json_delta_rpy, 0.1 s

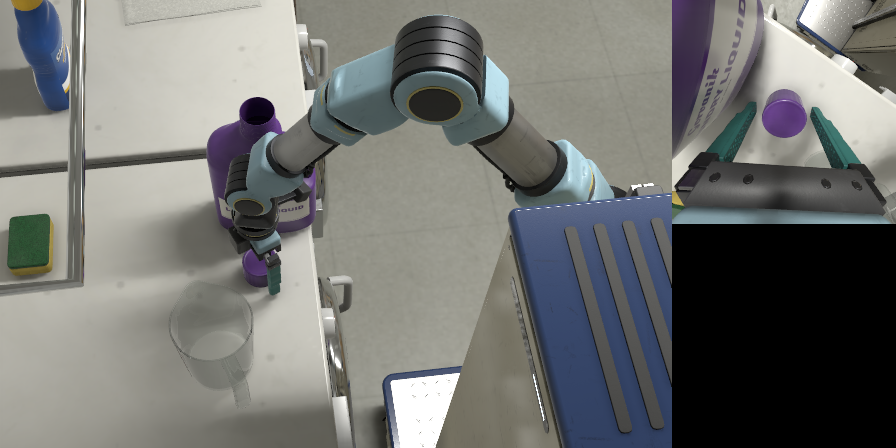R 630 -236 18, 1 1 -100, -41 91 0, 80. Camera 610 487 1402, -7 -49 -87, -99 12 1

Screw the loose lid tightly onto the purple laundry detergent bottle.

{"arm": {"grip": 0.55}}
